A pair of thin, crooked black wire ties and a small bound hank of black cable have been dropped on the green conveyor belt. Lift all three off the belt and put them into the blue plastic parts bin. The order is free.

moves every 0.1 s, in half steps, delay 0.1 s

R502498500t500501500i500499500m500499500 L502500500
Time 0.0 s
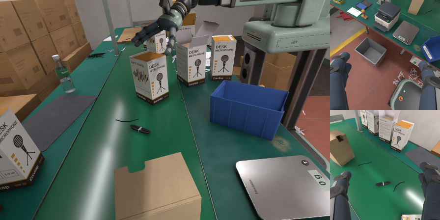C535 R484538405438551440426488567126t500425646i512574647m488574647e547507445 L674527334444574462443498582126t500575645i512426647m488426647e711488381

R499506496501504496500t500512500i500488500m500488500
R494520491502512487500
R489534486503518481500t500511499i500489499m500489499
R484546480504524475500t500507499i500490499m500490499
R482550479503528473500t500506500i500489500m500489500
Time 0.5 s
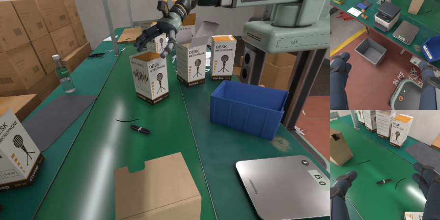C535 R483541404438556445430493571105t500438646i512560647m488560647e546507443 L674527334444574462443498582126t500575645i512426647m488426647e711488381

R482552479505530471500t500506500i500488500m500488500
R482552477505532473500t500506500i500488500m500488500
R482554477505532473500t500507500i500488500m500488500
R482554477506534475500t500508500i500488500m500488500
R482554477506534477500t500509500i500488500m500488500
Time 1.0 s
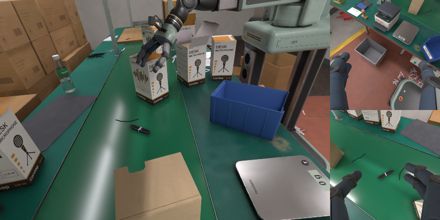C535 R479554399440570461448503585076t500448646i512541647m488541647e540510430 L674527334444574462443498582126t500575645i512426647m488426647e711488381

R482554477506534479500t500509500i500488500m500488500
R482554477507536481500t500509500i500495500m500495500
R482554477507536481500t500509500i500495500m500495500
R482554477507538483500t500511500i500496500m500496500
R482554477507538483500t500508500i500499500m500499500
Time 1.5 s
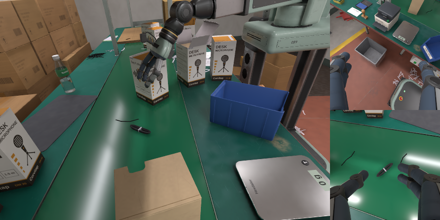C535 R475566395444580479471505596052t500462646i512531647m488531647e533515417 L674527334444574462443498582126t500575645i512426647m488426647e711488381

R482554477507538484500t500507499i500493499m500493499
R482554477508540486500t500505500i500499500m500499500
R482554479508540488500t500509498i500493499m500493499
R482556479508540490500t500517496i500488497m500488497
R482558479509540492500t500500501i500502500m500502500
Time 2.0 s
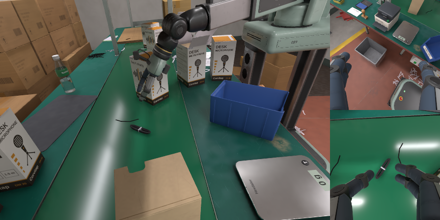C535 R471577391449586498498501600031t500475644i512523646m488523646e525522404 L674527334444574462443498582126t500575645i512426647m488426647e711488381

R484558478509540494500t500495502i500505501m500505501
R486558480511540494500t500491502
R487562482511540496500
R485568482511538496500
R487572484510534498500
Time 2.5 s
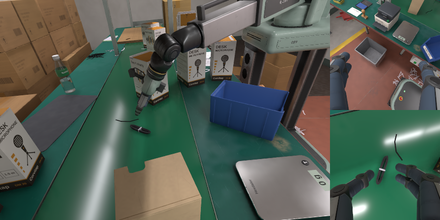C535 R469589388454587516523494597040t500470645i512528647m488528647e519530392 L674527334444574462443498582126t500575645i512426647m488426647e711488381

R489570486508526499500
R494556489504518499500
R497532494
R500514498
hold
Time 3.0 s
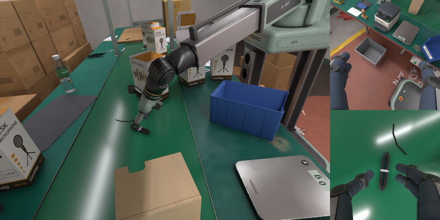C535 R467600386458587527537490592041t500470645i512528647m488528647e513541383 L674527334444574462443498582126t500575645i512426647m488426647e711488381

hold
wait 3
R500494500
hold
R502494500
hold
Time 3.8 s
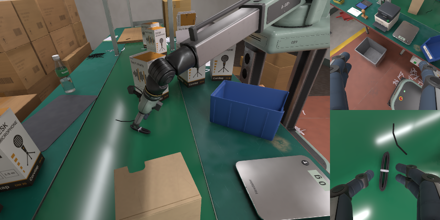C535 R467600386458587527537490592041t500470645i512528647m488528647e513541383 L674527334444574462443498582126t500575645i512426647m488426647e711488381

hold
hold
R493520505
R485540509
R485552509
R489548506
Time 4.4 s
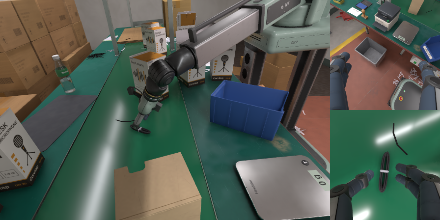C535 R465604387458587527537490592041t500470645i512528647m488528647e511546384 L674527334444574462443498582126t500575645i512426647m488426647e711488381

R496532503
hold
hold
hold
hold
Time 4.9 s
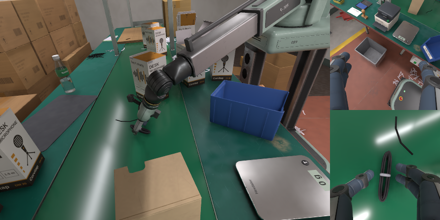C535 R464609388458587527537490592041t500470645i512528647m488528647e511549384 L674527334444574462443498582126t500575645i512426647m488426647e711488381

R502500500t500505500i500495500m500495500
hold
R500502500i500495500m500495500
R500502500t500505500i500495500m500495500
Rt500505500i500495500m500495500
Ri500495500m500495500
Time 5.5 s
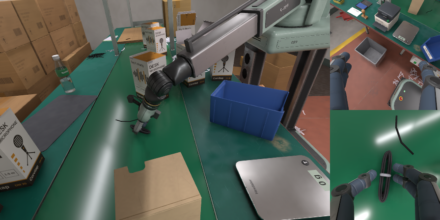C535 R464610388458587526537490592029t500476645i512522647m488522647e511550384 L674527334444574462443498582126t500575645i512426647m488426647e711488381

Rt500505500i500495500m500495500
Rt500505500i500495500m500495500
Ri500495500m500495500
Rt500505500i500495500m500495500
Rt500505500i500495500m500495500
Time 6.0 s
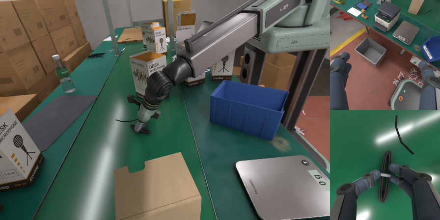C535 R464610388458587527537490592015t500483645i512515647m488515647e511550384 L674527334444574462443498582126t500575645i512426647m488426647e711488381

Rt500500501i500495500m500499500
Rt500499500i500495500
Ri500495500
Rt500505498i500498499m500496499
Rt500509497i500496498m500494498
R500490498t500512496i500494497m500492497
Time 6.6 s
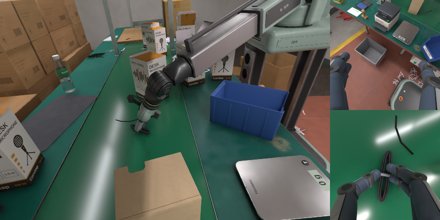C535 R464610388458587527537490592012t500483646i512510647m488514647e511550384 L674527334444574462443498582126t500575645i512426647m488426647e711488381

R502478500t500510496
R502460500t500509497i500492497m500492497
R502446500
R500438500m500491497 L502498500
R500440500
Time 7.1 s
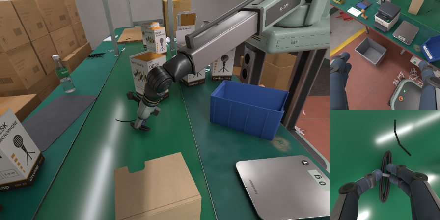C535 R464604388458587526537490592009t500486645i512511647m488514647e511544384 L674527334444574462443498582126t500575645i512426647m488426647e711488381

R500456500
hold
hold
R502496500
hold
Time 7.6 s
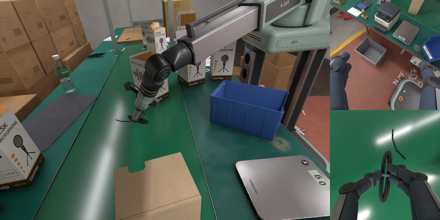C535 R464598388458587526537490592009t500486645i512511647m488514647e511539384 L674527334444574462443498582126t500575645i512426647m488426647e711488381

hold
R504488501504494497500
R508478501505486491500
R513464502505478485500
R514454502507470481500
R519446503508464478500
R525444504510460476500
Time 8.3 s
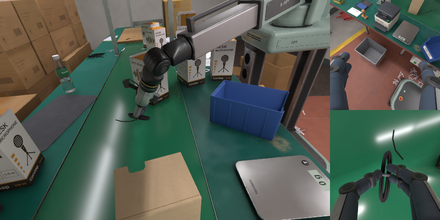C535 R466593388462589525525484596009t500486645i512511647m488514647e511533386 L674527334444574462443498582126t500575645i512426647m488426647e711488381

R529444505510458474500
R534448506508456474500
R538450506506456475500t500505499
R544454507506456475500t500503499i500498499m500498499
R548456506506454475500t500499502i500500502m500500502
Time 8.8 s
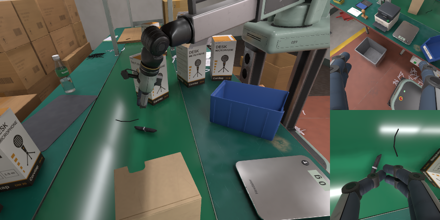C535 R473583389471594520492477597000t500494643i512504645m488506644e512522389 L674527334444574462443498582126t500575645i512426647m488426647e711488381

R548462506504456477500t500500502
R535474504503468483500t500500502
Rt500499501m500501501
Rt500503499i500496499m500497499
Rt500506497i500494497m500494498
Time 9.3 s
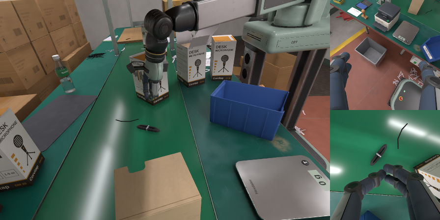C535 R480577390478596516468477592000t500493645i512505647m488506646e515517392 L674527334444574462443498582126t500575645i512426647m488426647e711488381

Rt500508496i500493497m500494497
Rt500507497m500495498
R500500500502492498500t500501499i500500499m500501499
R500504500502482498500t500488501i500513501m500513501
R498508500503470493500t500481501i500522501m500520501
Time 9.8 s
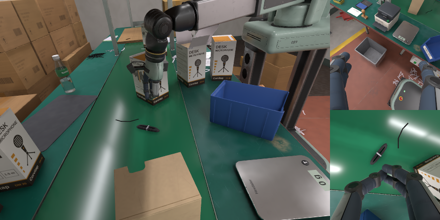C535 R480577390479596516465477591000t500495644i512504646m488505645e514517392 L674527334444574462443498582126t500575645i512426647m488426647e711488381

R498512500505462493500t500477502i500522501m500523502
R496514501507456491500t500484501i500517500m500516501
R496514501507452491500t500491500
R494514501507450491500
R494514501507450491500
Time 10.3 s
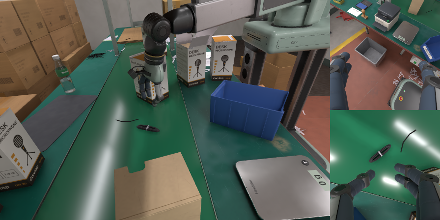C535 R479580390480597514443477579039t500472646i512527647m488527647e513518393 L674527334444574462443498582126t500575645i512426647m488426647e711488381

R494514501505452491500
R494514501505452491500
R494514501505450491500
R494514499505450491500
R496514499505450491500
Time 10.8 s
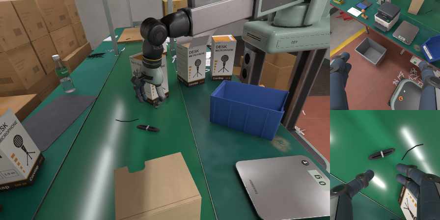C535 R478583390482598511419478554041t500470645i512529646m488529647e511521394 L674527334444574462443498582126t500575645i512426647m488426647e711488381

R496514499505450493500
R494514501505450493500
R494514501505450493500
R494514501505450493500
R494514499503450493500
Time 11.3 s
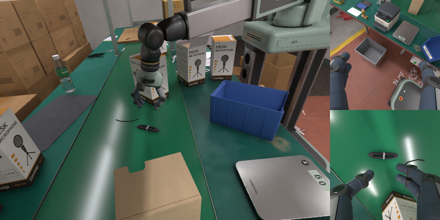C535 R476587390484598509403483518041t500470645i512529646m488529647e508524396 L674527334444574462443498582126t500575645i512426647m488426647e711488381

R494514499503450493500
R494514501503450493500
R494516501503450493500
R496516501503450495500
R496516501503450495500
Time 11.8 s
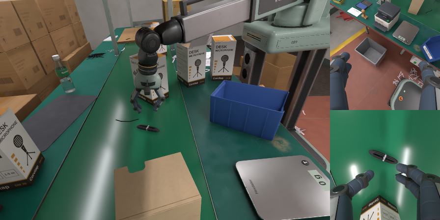C535 R475590390486599506402487487041t500470645i512529646m488529647e506526397 L674527334444574462443498582126t500575645i512426647m488426647e711488381

R496514501503450495500
R494514499503450495500
R494514499503450495500
R494514499501450496500
R494514501501450496500
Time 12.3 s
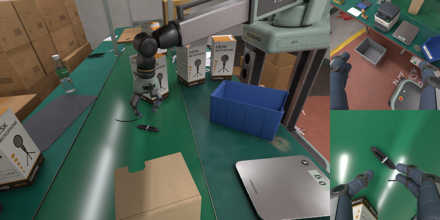C535 R474594390488599503414491450041t500470645i512529646m488529647e503529398 L674527334444574462443498582126t500575645i512426647m488426647e711488381

R496514501501450496500
R496516501502450498500
R496516501502450498500
R496516501502450498500
R498514500502450498500
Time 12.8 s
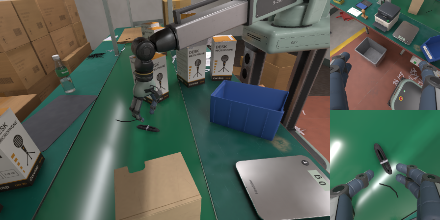C535 R472597390490599500436493423041t500470645i512529646m488529647e501532400 L674527334444574462443498582126t500575645i512426647m488426647e711488381

R498514500502452498500
R500510500500460498500
R500508500500468498500
R500504500500478500500
R500502500
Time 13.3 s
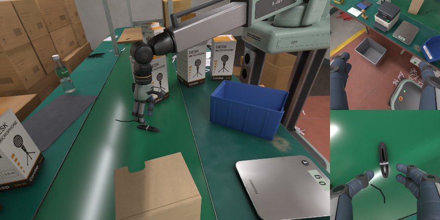C535 R472600390492600498459495409041t500470645i512529646m488529647e500534401 L674527334444574462443498582126t500575645i512426647m488426647e711488381

hold
hold
hold
R502518500500502500500
R502538500
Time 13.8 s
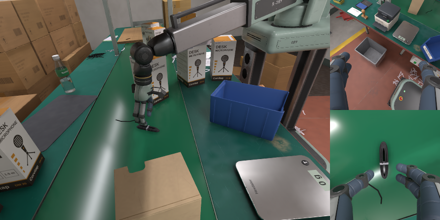C535 R472601390491600498464495407041t500470645i512529646m488529647e500535401 L674527334444574462443498582126t500575645i512426647m488426647e711488381

R504554499500504500500
R504556499
R502546500
R502536500
hold
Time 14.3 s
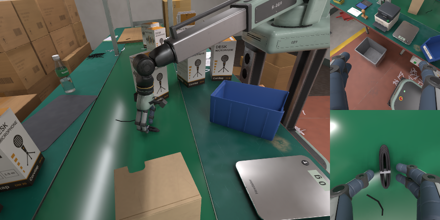C535 R472611390492600498462495407041t500470645i512529646m488529647e500544401 L674527334444574462443498582126t500575645i512426647m488426647e711488381

hold
R502510498
hold
Rt500499501
hold
R502508498t500503501i500495500m500494500
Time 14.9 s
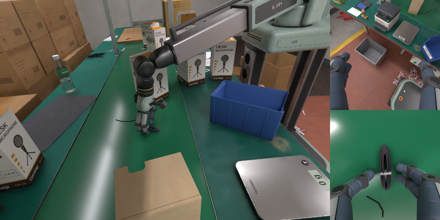C535 R472611390492600499462496407041t500471645i512529646m488529647e500544400 L675527334444574462443498582126t500575645i512426647m488426647e711488381

R502504498
R502502498t500504501
R500502498t500504500i500495500m500494500
Rt500505500i500495500m500494500
Rt500506500i500495500m500494500
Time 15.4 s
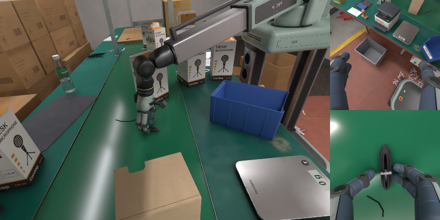C535 R472611390492600499462496407033t500472646i512523646m488521647e500544400 L675527334444574462443498582126t500575645i512426647m488426647e711488381

Ri500495500m500494500
Rt500506500i500495500m500494500
Rt500506499i500495500m500494499
Rt500506499i500495500m500494499
Rt500506500i500495500m500494500
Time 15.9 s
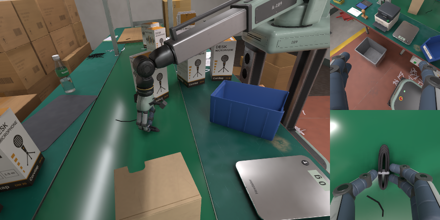C535 R472611390492600498462495407020t500478646i512516646m488513647e500544401 L674527334444574462443498582126t500575645i512426647m488426647e711488381

R502502498t500501500i500495500m500499500
Ri500499500m500499500
Rt500505498i500497499m500497498
Rt500509497i500496498m500494497
Rt500510497i500495497m500493497
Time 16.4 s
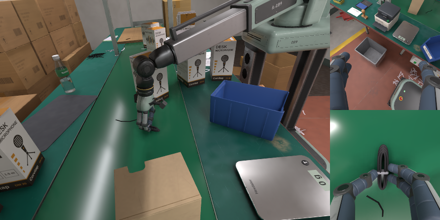C535 R472611390492600498462495407017t500478645i512513647m488511646e500544401 L674527334444574462443498582126t500575645i512426647m488426647e711488381

Ri500494498
Ri500495498
R502500498
R502494498
R504484497
R506468499
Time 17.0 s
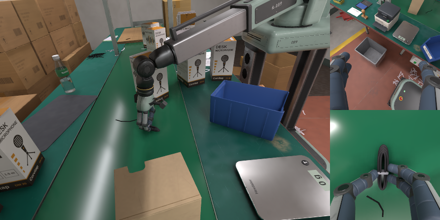C535 R472611390492600498462495407016t500479645i512513646m488511646e500544401 L674527334444574462443498582126t500575645i512426647m488426647e711488381

R507452503
R509444503
R507444503
R506458501
hold
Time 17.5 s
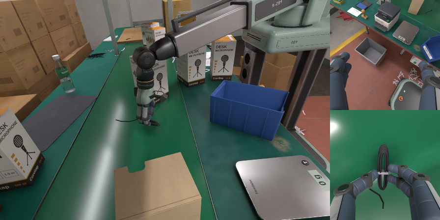C535 R473603390491600498462495407016t500479645i512513646m488511646e501537401 L674527334444574462443498582126t500575645i512426647m488426647e711488381

hold
hold
hold
R510476500501502496500
R520452501501502494500
R536424500502504489500
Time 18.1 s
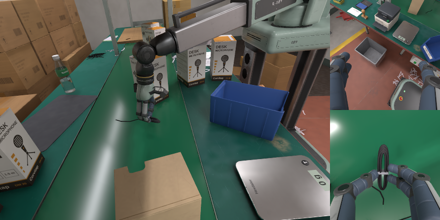C535 R474600390492600498462495408016t500479645i512513646m488511646e502534401 L674527334444574462443498582126t500575645i512426647m488426647e711488381

R553408499502506487500
R575404499504506485500
R593408500505506483500
R610418501505506483500
R618428502505506483500
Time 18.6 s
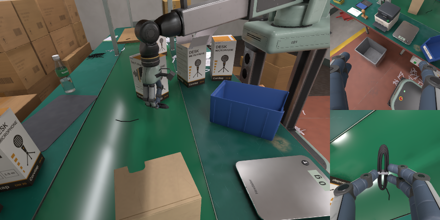C535 R485583391500600500459500409016t500479645i512513646m488511646e508520401 L674527334444574462443498582126t500575645i512426647m488426647e711488381

R624438501505508483500
R628446500505508483500
R630454502505508481500
R632460501505506481500
R634464501505506483500
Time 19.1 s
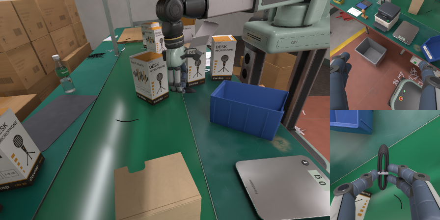C535 R513570391513599503454509411016t500479645i512513646m488511646e529509401 L674527334444574462443498582126t500575645i512426647m488426647e711488381

R636470501505506483500
R638474500507506483500
R636478503507506483500
R638484502507506483500
R636492503505508483500
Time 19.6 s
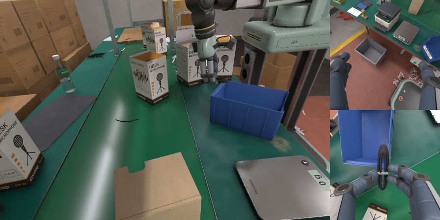C535 R540565392524597507452518414016t500479645i512513646m488511646e548506402 L674527334444574462443498582126t500575645i512426647m488426647e711488381

R633504503505508483500
R626516502505506483500
R608522503505506485500
R587524501506504487500
R555518501
